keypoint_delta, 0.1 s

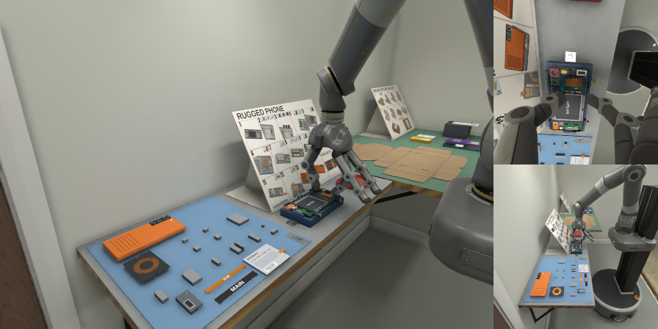R 217 313 721, 0 100 0, 73 0 -68, 36, tips 0 -30 176, 30 125 157, 0 29 178, -30 121 160. Base. Camera 1183, 0 33 94, 100 1 0

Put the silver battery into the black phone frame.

R472496463492500508510500491t500493500i500500500m500506500r500504496 B500500500
